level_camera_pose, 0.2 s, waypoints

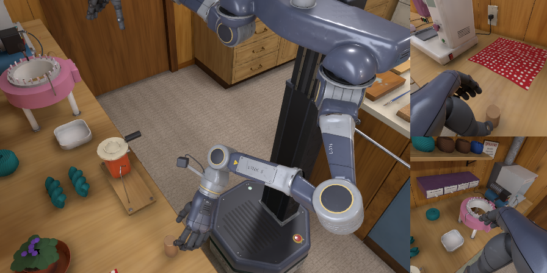R -304 447 943, -22 93 -30, -91 -8 42, 96, tips 15 -12 123, 21 106 124, 4 106 125, -13 107 122, -28 104 102. L -72 803 435, -53 85 -1, -2 0 100, 55, tips 15 -12 125, 21 -81 125, 4 -83 125, -12 -83 122, -28 -86 109. Camera 925, 0 71 70, 100 0 0
R424612486478593470409492542096t500500500i500500500m500500500r500500500l500500500 L482701359447585499498500600055t500500500i500500500m500500500r500500500l500500500

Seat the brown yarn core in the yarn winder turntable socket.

R424612486478593470409492541096 L481702359447585499499500600055t500501500i500498500m500499500
